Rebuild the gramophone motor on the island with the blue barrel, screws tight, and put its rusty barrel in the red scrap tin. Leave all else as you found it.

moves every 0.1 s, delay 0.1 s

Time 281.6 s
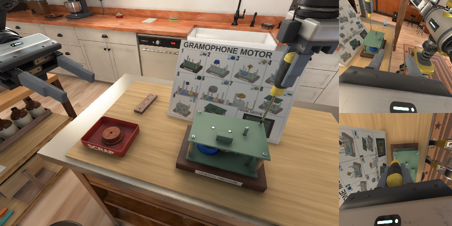C541 R568548328503600499464500407029e598505265 L462540309589535470468500405059e377535265 E518541

R500504500499561500500e497494499
R500504500499561501500
R500504500499561501500
R499504499499560500500
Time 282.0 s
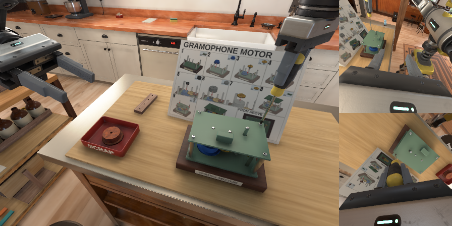C541 R568548328501600498405500469029e597503264 L462540309589535470468500405059e377535265 E518541

R499504500499560500500
R499504500499561500500
R499504500499561501500e498492496
R499504500500561501500
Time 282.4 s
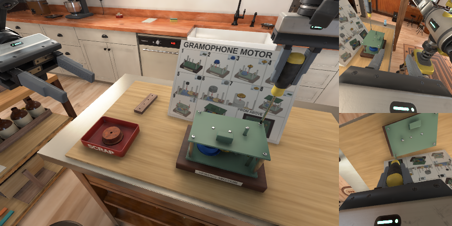C541 R567548328499600498416500555029e597500263 L462540309589535470468500405059e377535265 E518541

R499504500500561501500
R499504500499561501500
R499504501499561501500
R499503501499561501500
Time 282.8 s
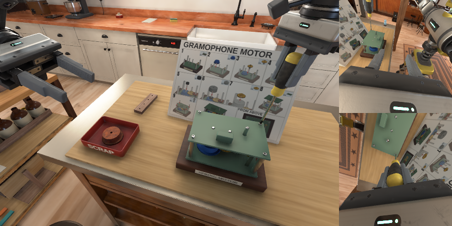C541 R567548328498600500491499600029e596496261 L462539309589535470468500405059e377535265 E518541

R499503500500560501500e494488496
R499503500500556501500
R499499500500536501500
R499495500499510501500
